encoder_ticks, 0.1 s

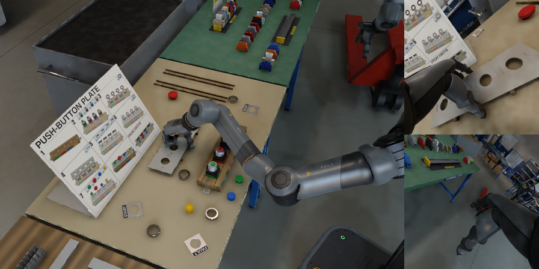R joints 75 120 -72 123 -106 77 -100, 442 -430 152, 0 0 -100, 58 -82 0, 96, tips 17 -13 122, 29 106 123, 6 107 125, -18 107 121. L joints 44 52 -37 76 37 -67 53, 723 385 14, 1 0 -100, -91 -42 -1, 65, tips 17 9 123, 29 -101 125, 6 -44 75, -13 -40 67. Torso joints 620. Base. Camera 20 1018 991, 48 -52 -71, -74 -67 0
2901,3415,1232,3443,844,2922,914,96,17,-13,122,29,106,123,6,107,125,-18,107,121,2549,2635,1622,2912,2463,1281,2645,65,17,9,123,29,-101,125,6,-44,75,-13,-40,67,620,0,0,2048

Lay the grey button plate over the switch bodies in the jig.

2901,3414,1232,3443,844,2922,914,96,17,-13,122,29,106,124,6,107,125,-18,107,121,2549,2636,1621,2912,2464,1281,2645,60,17,3,123,29,-95,125,6,-44,74,-13,-41,66,620,0,0,2048
